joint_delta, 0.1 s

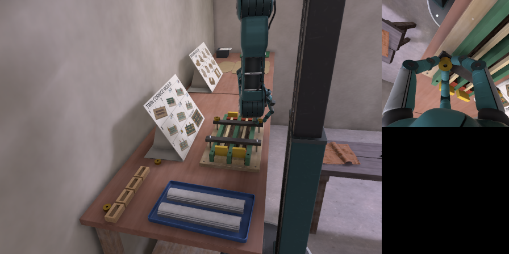R joints 79 -8 115 -41 -106 -98, 56 -250 92, 0 0 -100, 99 11 0, 26, tips 0 -22 152, 19 11 153, -18 10 152. Torso joints 829. Base. Camera 10 947 701, 28 -84 -47, -96 -27 -8

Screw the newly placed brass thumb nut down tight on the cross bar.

R514439553561691282504t500497499i503502499m497502499 B500500500
